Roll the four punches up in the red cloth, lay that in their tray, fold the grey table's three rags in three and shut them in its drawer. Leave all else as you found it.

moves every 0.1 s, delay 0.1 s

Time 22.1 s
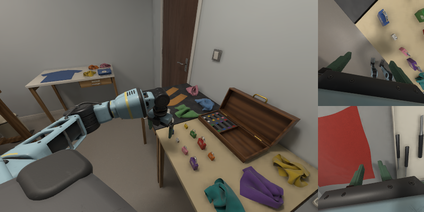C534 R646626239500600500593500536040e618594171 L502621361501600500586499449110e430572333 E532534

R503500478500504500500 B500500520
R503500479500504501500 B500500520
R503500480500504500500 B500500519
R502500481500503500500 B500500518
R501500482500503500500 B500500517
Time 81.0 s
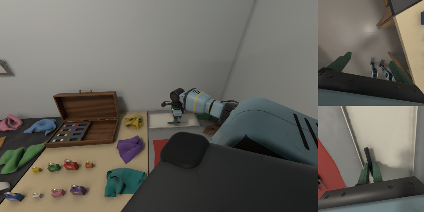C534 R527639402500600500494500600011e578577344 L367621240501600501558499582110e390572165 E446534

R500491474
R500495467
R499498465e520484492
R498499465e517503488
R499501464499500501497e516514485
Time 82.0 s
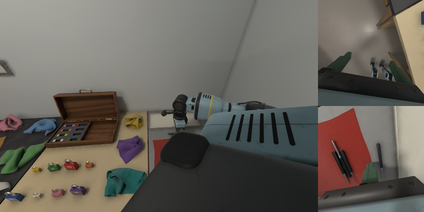C534 R526635374500600501493499600000e594572336 L367621240500600501558499582110e390572165 E446534

hold
R500500501500500500526
R500501503
R499503508
R499504512500501500500
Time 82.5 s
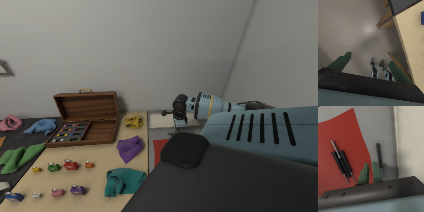C534 R527635374500600501493499600019e594572336 L367621240500600501558499582110e390572165 E446534

R499505514
R500506513
R499508511
R500510507
R500510504500500500500
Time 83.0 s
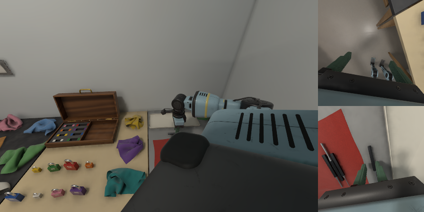C534 R526638381500600500494500600026e590570340 L367621240500600501558499582110e390572165 E446534

R500510501
R499507500e498501501
R500504500e499499501
hold
R500501500
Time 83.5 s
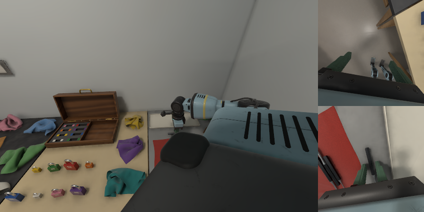C534 R526642382500600500494500600026e589571340 L367621240500600501558499582110e390572165 E446534

hold
hold
hold
R500501500
R500502500
R500502500
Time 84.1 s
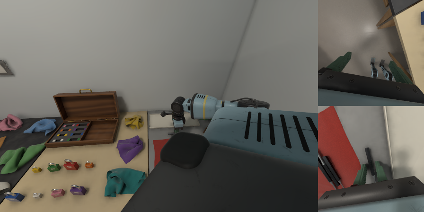C534 R526643382500600500494500600026e589571340 L367621240501600501558499582110e390572165 E446534

R500502500
R500503500
R500503500
R500502500
R500502500
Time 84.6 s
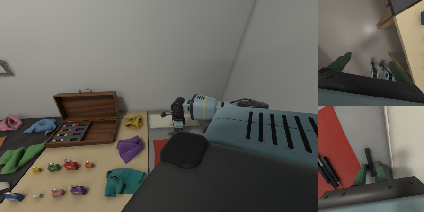C534 R526644382500600500494500600026e589572340 L367621240501600501558499582110e390572165 E446534

R500503500
R500500500
hold
hold
hold
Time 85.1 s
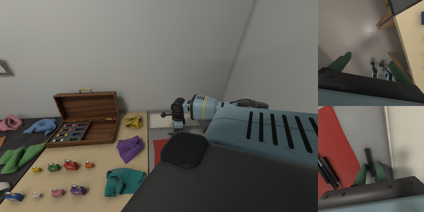C534 R526644382500600500494500600026e589572340 L367621240500600501558499582110e390572165 E446534

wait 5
R500501500
hold
R500502500
hold
hold
hold
hold
R500502499499500500496
hold
R500502499499500500496
R500502499500500500496
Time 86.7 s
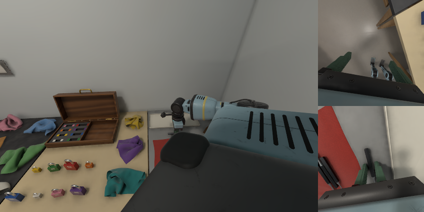C534 R526644382500600500494500600020e589572340 L367621240501600501558499582110e390572165 E446534

R500502499500500500496
R500502499499500500496
R501502499499500500496
R501502499499500500496
R501502499499500499496
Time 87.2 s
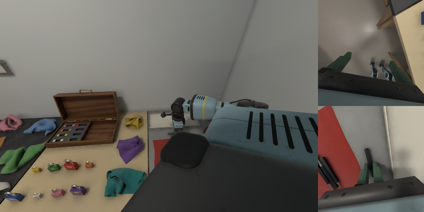C534 R526645382499600501494499600012e589572340 L367621240501600501558499582110e390572165 E446534

hold
hold
R500502499500500500497
hold
hold
R501501499
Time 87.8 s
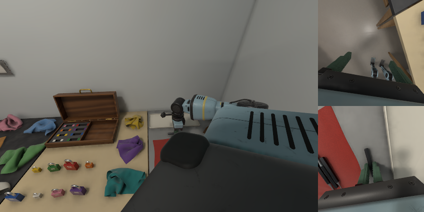C534 R526645382500600501495499600011e589572340 L367621240501600501558499582110e390572165 E446534

R501500498
R500497498
R500494499
R500492498499500500500
R500492496
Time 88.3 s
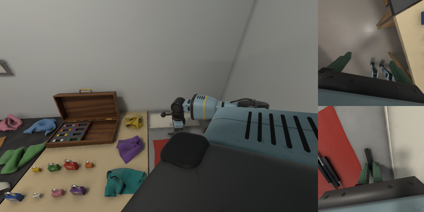C534 R526643382500600500494500600011e589571340 L367621240500600501558499582110e390572165 E446534

R500492493
R500493489
R500495483
R500498477
R500499474
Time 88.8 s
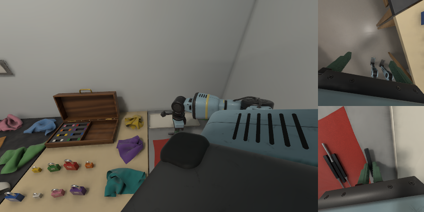C534 R526640376500600499494501600011e592569339 L367621240500600501558499582110e390572165 E446534

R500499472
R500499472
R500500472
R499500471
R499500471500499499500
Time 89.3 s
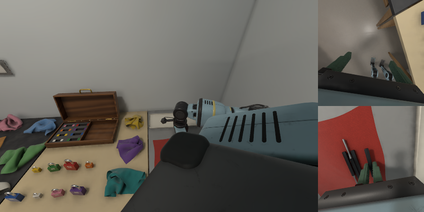C534 R526639362500600500494500600011e597574333 L367621240501600501558499582110e390572165 E446534

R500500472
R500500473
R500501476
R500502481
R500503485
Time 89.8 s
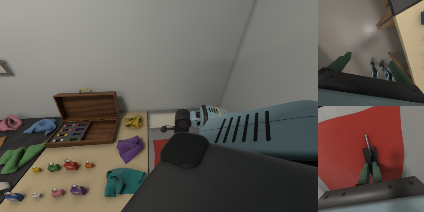C534 R526640347500600500494500600011e600577328 L367621240501600501558499582110e390572165 E446534

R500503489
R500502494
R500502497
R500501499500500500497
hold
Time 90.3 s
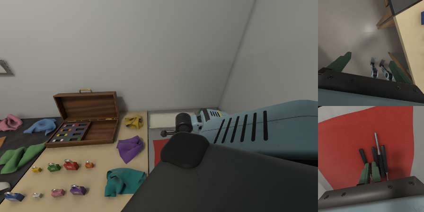C534 R526641342501600500494500600007e601578327 L367621240500600501558499582110e390572165 E446534

hold
hold
R500500501500500500540
R500499501500500500540
R500497503500500500540
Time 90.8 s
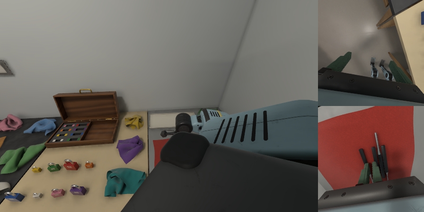C534 R526641342501600500494500600017e601578327 L367621240501600501558499582110e390572165 E446534

R501495505500500500540
R501495506500500500540
R501495506500500500540
R500496507500500500540
R500497508
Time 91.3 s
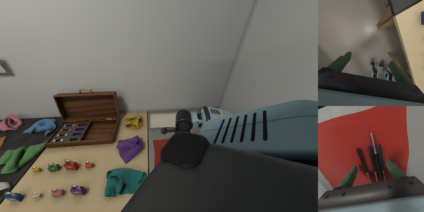C534 R526638345500600500494500600089e601578327 L367621240501600501558499582110e390572165 E446534

R500498508
R501499507
R501500505
hold
R500500501
